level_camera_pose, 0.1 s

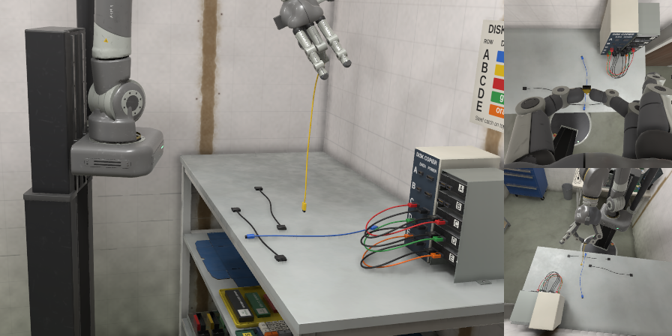R 179 145 1600, 46 88 11, 22 0 -98, 7, tips 0 -19 158, 30 106 172, 0 12 161, -30 100 174. Base. Camera 613, 1 26 97, 100 -5 0
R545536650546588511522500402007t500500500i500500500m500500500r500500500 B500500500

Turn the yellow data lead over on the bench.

R545536650546588511522500402000t500504498i500502499m500494496
